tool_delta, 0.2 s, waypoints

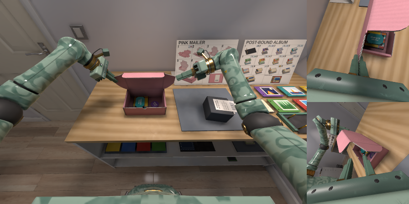R 127 302 427, -90 44 -3, 31 68 66, 30. L -208 340 459, 47 85 23, 5 24 -97, 2. Base. Head 0 49. Camera 1354, 0 75 66, 100 0 0

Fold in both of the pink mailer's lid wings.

R498512490487486473500 L500500500500500500498 B500500500
